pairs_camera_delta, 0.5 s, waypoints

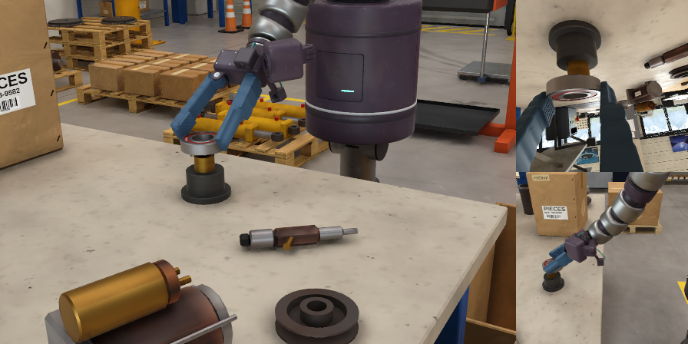R -65 -56 1126, -36 82 -44, 88 15 -45, 78. Camera 456, -2 -93 -36

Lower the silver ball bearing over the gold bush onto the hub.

position x=+1 y=+3 z=-3 rotation rx=+0.1 ry=-0.1 rz=+0.1 grip=-18
